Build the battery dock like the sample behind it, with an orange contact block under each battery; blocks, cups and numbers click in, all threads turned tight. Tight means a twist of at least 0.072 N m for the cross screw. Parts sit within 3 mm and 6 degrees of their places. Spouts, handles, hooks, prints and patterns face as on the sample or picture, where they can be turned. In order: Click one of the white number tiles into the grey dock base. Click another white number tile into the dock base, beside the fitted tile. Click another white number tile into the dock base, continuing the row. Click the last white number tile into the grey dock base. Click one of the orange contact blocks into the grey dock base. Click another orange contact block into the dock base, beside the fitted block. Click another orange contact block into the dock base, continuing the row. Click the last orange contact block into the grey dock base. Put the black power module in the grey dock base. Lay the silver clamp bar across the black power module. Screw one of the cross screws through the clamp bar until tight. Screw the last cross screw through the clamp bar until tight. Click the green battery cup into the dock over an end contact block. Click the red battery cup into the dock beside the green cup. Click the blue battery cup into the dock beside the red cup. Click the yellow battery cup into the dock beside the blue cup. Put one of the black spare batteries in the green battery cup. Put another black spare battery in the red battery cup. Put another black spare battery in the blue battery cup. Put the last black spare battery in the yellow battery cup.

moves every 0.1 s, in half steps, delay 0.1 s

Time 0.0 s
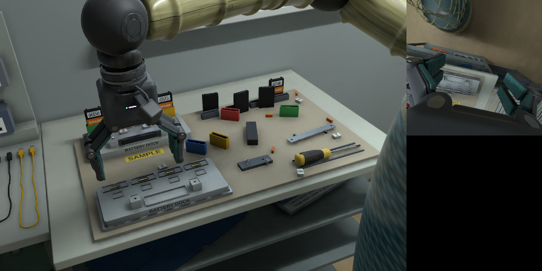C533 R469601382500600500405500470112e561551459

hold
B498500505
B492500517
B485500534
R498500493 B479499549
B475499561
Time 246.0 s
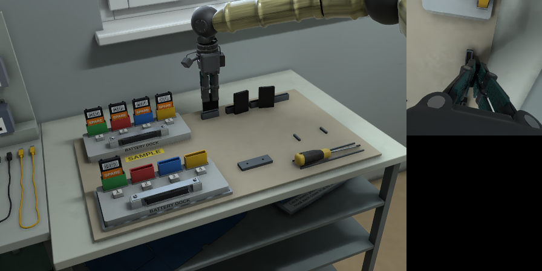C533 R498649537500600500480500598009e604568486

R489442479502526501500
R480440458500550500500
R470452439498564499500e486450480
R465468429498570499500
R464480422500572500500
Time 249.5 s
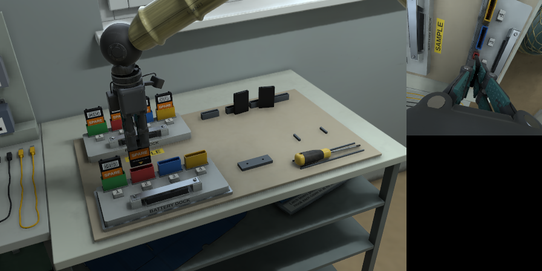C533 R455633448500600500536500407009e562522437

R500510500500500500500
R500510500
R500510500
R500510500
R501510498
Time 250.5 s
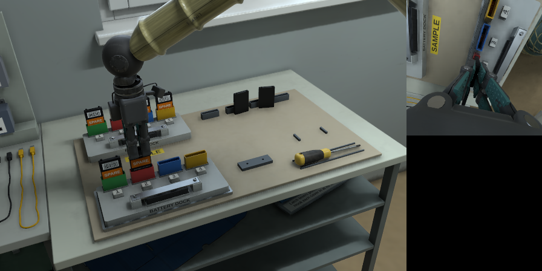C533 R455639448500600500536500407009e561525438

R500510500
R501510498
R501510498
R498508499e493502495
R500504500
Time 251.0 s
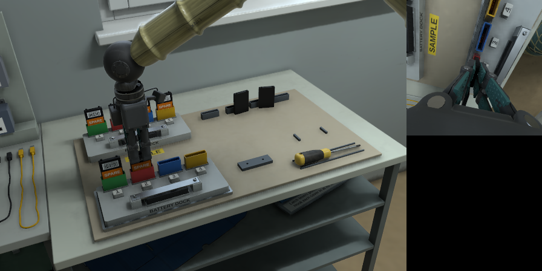C533 R455641448500600500536500407009e560526438

hold
R500504500
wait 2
R500502500
R500500500500500500510
R500500500500500500509
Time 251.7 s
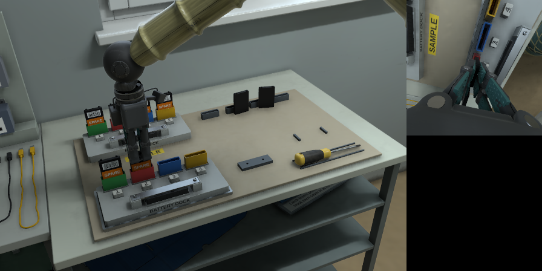C533 R455641448500600500536500407010e560526438

hold
hold
R500494500
R500478500
R501458503
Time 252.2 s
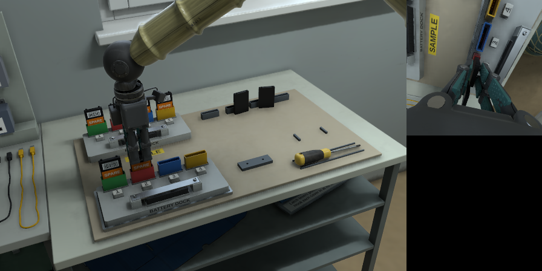C533 R455639448500600500536500407018e560525437

R516440519
R535434543500498500519
R556454576
R572484597500498500500
R578504603
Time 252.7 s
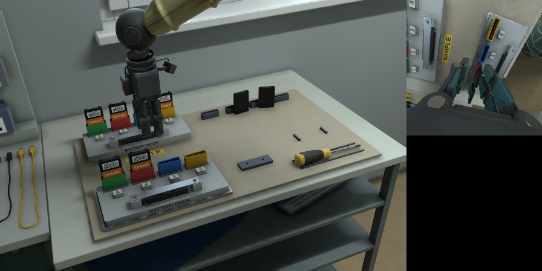C533 R466627463499600500537501407037e574519444

R578508603498498499500
R578508603501496498500
R578510603
R576510602500498500500e559510542
R576508602500498500500
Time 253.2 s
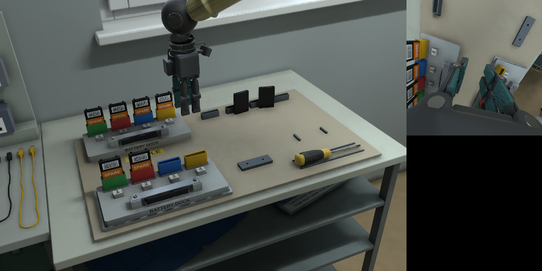C533 R487630491499600500540500408037e591522458

R578508603
R578510603501498498500
R577510605501496498500
R576510602
R573512599502498501500
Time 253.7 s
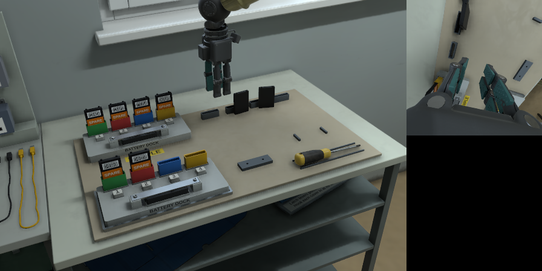C533 R508633519500600499542500409037e607528469

R570514591502498501500
R556522576
R541530555501498498500
R523530530
R510526513502498501500
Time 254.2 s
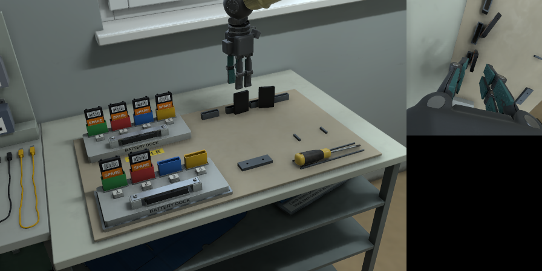C533 R522639537500600500543500410037e614536476

R503516503
hold
hold
hold
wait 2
R499498497
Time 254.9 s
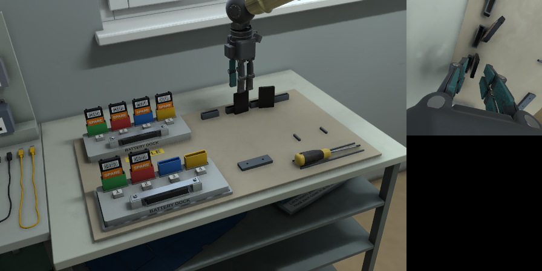C533 R522641538499600500544501410037e615537476

hold
hold
R498500499
hold
R500500500500500500485
R501506498
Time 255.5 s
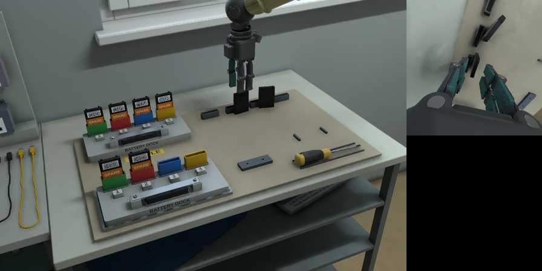C533 R522641538499600500544501410035e615536476

R501518498
R498532499
R500540500
R500532500
R501516498
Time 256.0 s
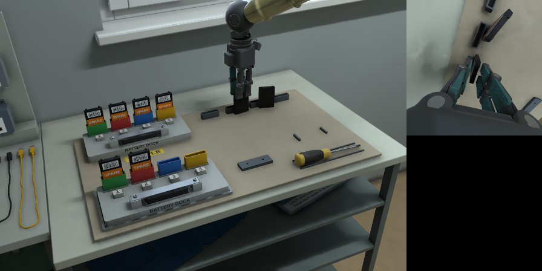C533 R522649538499600500544500410022e613540478

R499504497
hold
hold
R500498500500500500479
hold
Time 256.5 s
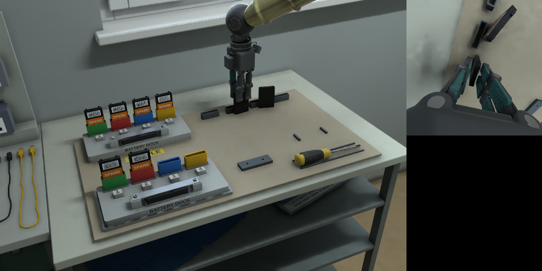C533 R522650537499600500544501410017e613540478

hold
hold
hold
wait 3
R500480500
R499458497500496500500
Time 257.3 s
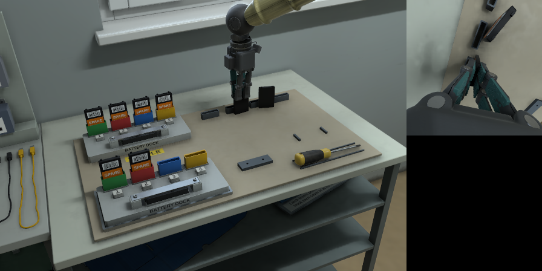C533 R522649538499600500544501410009e614540478

R490442481500474500500
R480444464501450498500
R468456449501438498500
R461468440498436499500
R460480433498434499500e492492493
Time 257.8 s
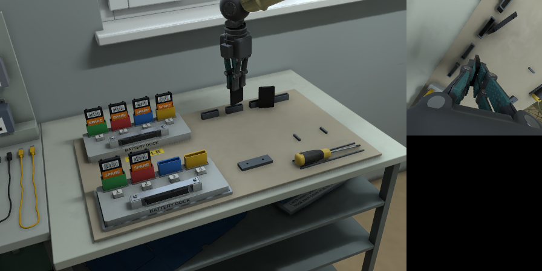C533 R516636527500600500578500437009e615535476

R460486433500434500500e490492494
R460486433500434500500e491496496
R460486433500434500500
R460488433498434499500
R460488433498434499500
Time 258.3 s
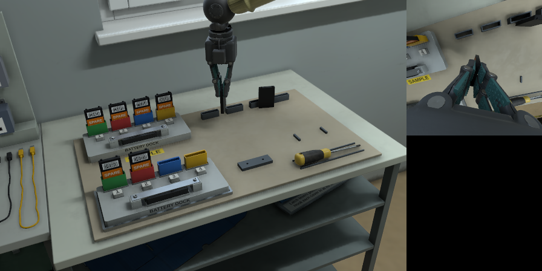C533 R505632510500600500600500494009e612534474

R460488433499434502500
R458488432499434502500
R458486432500434500500
R458488432500434500500
R460488433500434500500
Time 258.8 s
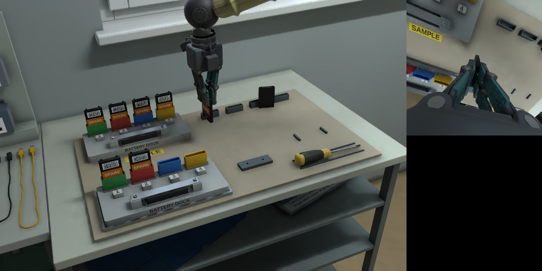C533 R493629491500600501584500554009e607535473

R461488434498434499500
R460488433498434499500
R460488433500434500500
R460488433500434500500
R460488433499434502500
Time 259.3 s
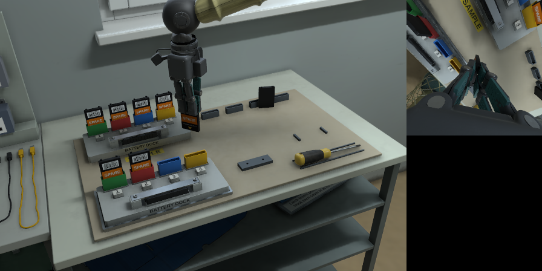C533 R483626473500600501536499593009e599537472

R458490432499434502500
R460494433500434500500
R463504436500434500500
R466514444498438499500
R478522463498454499500
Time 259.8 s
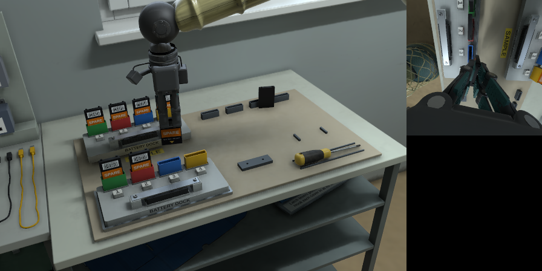C533 R472626456500600500476500597009e589542470

R491526486500472500500
R500514496
R501504498
hold
R500500500500500500500
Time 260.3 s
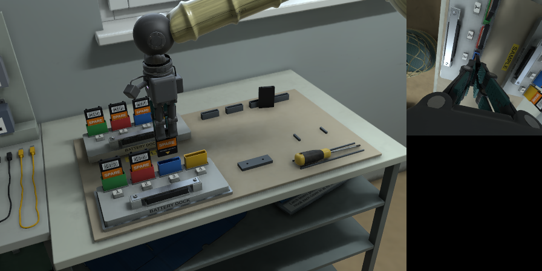C533 R471630454500600500464500593009e587544471

hold
R500504500
R500508500
R500510500
R500510500
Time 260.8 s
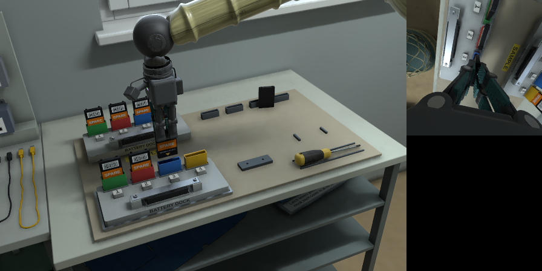C533 R471632454500600500464500593009e587545471

R500508500
R500508500
R500510500
R501510498
R501510498
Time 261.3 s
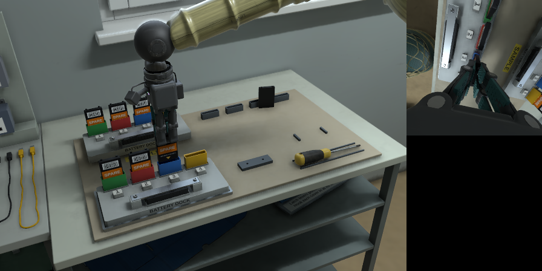C533 R471634454500600500464500593009e586546471

R500510500
R500510500
R500512500
R500510500
R500510500
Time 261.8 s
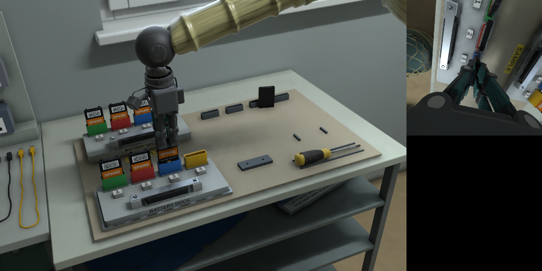C533 R471637455500600500464500593009e586548472

R500510500
R500510500
R500510500
R501510498
R498510499
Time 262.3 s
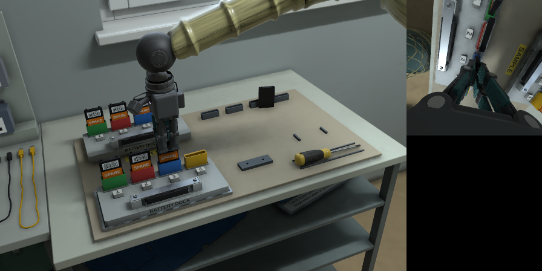C533 R471640454500600500464500593009e585549472

R498508499
hold
R501502498
hold
hold
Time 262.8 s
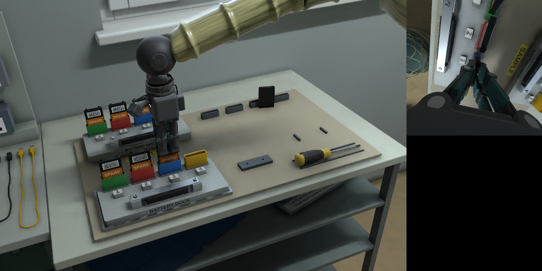C533 R471641454500600500464499593009e585549472

R498500499
R499498497500498500510
R499498497500498500509
hold
hold
R500496500
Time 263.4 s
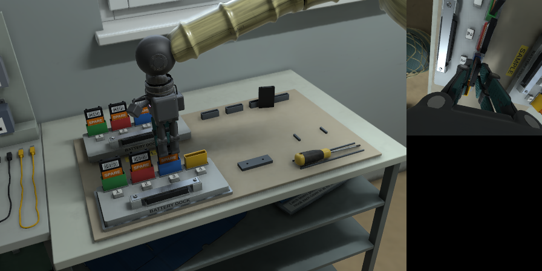C533 R471641454500600500463500593018e585549472

R500478500
R505458504
R520442525500504500500
R541440550500506500518
R561460580500508500500
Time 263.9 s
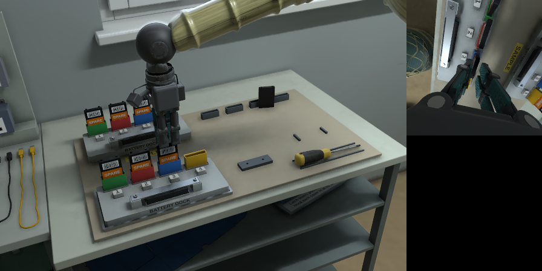C533 R474631458500600501465500594018e592545473

R576486596500508500500
R582504603498508499500
R582508603500508500500
R581508602500508500500
R581506602501508498500
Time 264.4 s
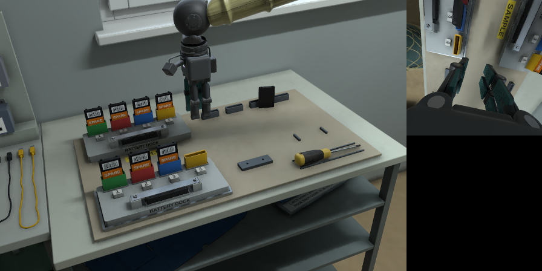C533 R495629484499600500472500596036e615547481

R581508602501508498500
R581508602500508500500
R582508603500508500500
R582508605501508498500
R581508602501508498500
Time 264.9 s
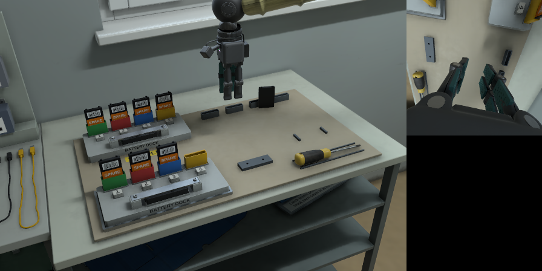C533 R517631512499600499479500598036e634552486

R579508601502508501500
R578510599502508501500
R573514593501508498500
R559522574501508498500
R543530555503508499500
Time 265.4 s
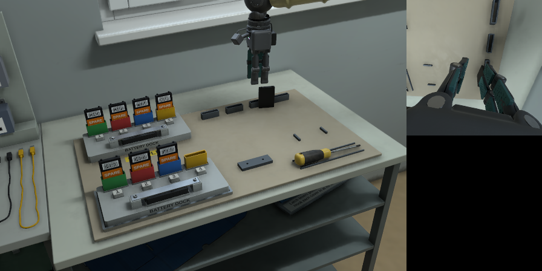C533 R538635539500600499487501599036e646558488

R526530532
R510526513
R501514503500502500500
hold
hold
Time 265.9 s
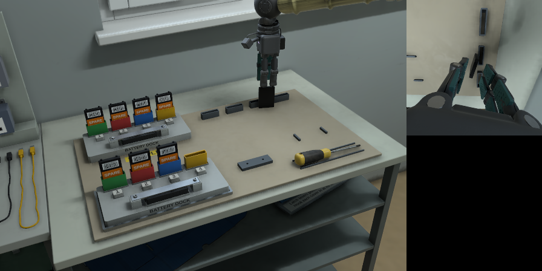C533 R543641545500600500491500600036e647561489

R499508497502502501486
R499518497
R501532498
R501538498
R499532497
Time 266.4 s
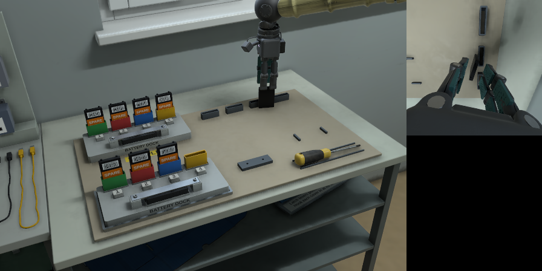C533 R543646545499600500492500600035e647563489

R499516497
hold
hold
R500500500500500500479
hold
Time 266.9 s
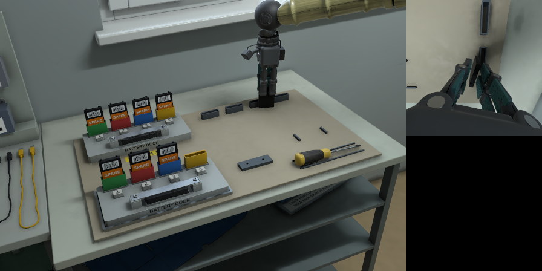C533 R543650544499600500491500600018e647564490

hold
hold
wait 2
R498480499
R497460497500504500500
R488442480500526500500
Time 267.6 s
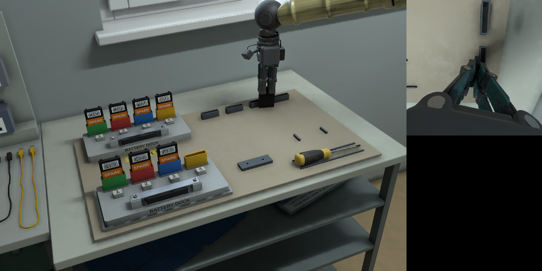C533 R543647545499600500492500600009e647562489

R475438460501548498500
R462450442501560498500
R454466431498566499500
R452480425498568499500
R450484425500568500500
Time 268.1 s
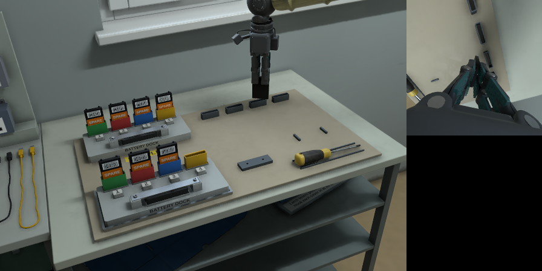C533 R534635531500600500540500592009e642552486

R450484425500568500500
R451484423499568502500
R451486423499568502500
R450486425498570499500
R448484424498570499500
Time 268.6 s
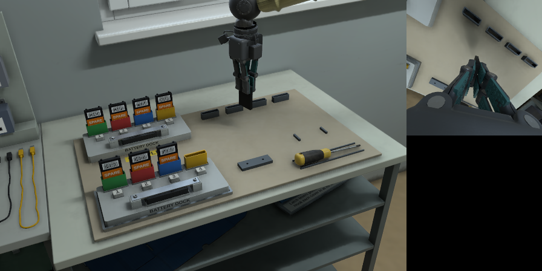C533 R521632511500600500587500550009e632541481

R451486423500568500500
R452486425500568500500
R450486425500568500500
R450486425500568500500
R450484425500568500500
